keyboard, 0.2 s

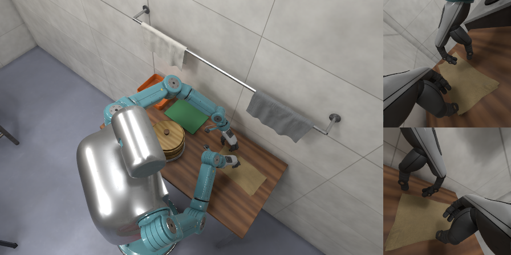R 268 1295 520, 9 100 3, 98 -9 20, 35, tips 15 22 125, 21 72 125, 4 72 125. L 271 1299 635, 1 100 0, -77 1 64, 35, tips 15 -22 124, 21 -72 125, 4 -72 125. Base. Camera 1372, 5 87 50, 100 -6 0

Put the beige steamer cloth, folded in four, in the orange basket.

R> a17 f8 w14 k1 e6 j2 L> d4 f7 e6 j1
